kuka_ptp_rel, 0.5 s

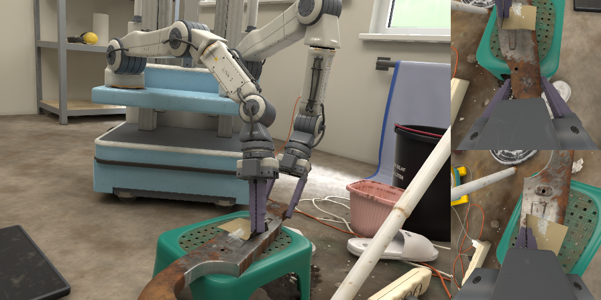R joints -43 74 52 -25 35 92, 808 230 187, 43 7 -90, -45 -85 -28, 2. L joints 36 54 129 -66 -36 -4, 645 289 163, 48 -32 -82, -55 -84 1, 63. Torso joints 92. Camera 1496 141 512, -97 1 -24, -1 100 9

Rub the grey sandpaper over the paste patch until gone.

R: PTP_REL {A1 -1.21, A2 0.66, A3 -1.66, A4 -0.03, A5 1.31, A6 0.89}
R: GRIP(3.7)
L: GRIP(60.1)
